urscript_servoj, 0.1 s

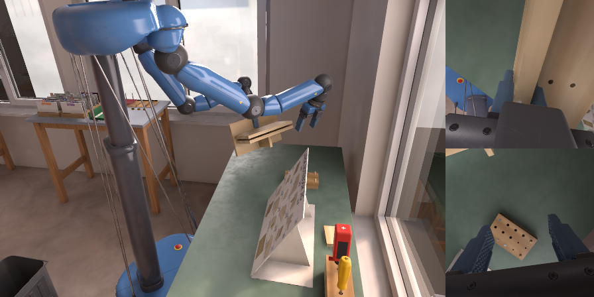R joints 8 46 59 18 -112 84, 660 -228 1042, -9 31 -95, 99 9 -6, 76. L joints -8 21 88 21 -102 22, 566 67 963, 5 -36 -93, 12 -93 36, 19. Torso joints 765. Base. Camera -235 -1308 1648, 36 81 -46, 90 -43 -6
servoj([0.1350, 0.8063, 1.0380, 0.3221, -1.9586, 1.4650]) # right
rq_move(49) # right
servoj([-0.1453, 0.3729, 1.5291, 0.3606, -1.7828, 0.3765]) # left
rq_move(202) # left
set_torso([0.765])
set_base([0.000, 0.000, 0.0000])

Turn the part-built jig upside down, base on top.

servoj([0.2253, 0.7580, 1.1233, 0.2862, -1.9629, 1.1381]) # right
servoj([-0.2508, 0.4819, 1.4320, 0.1777, -1.8637, 0.2590]) # left
rq_move(255) # left
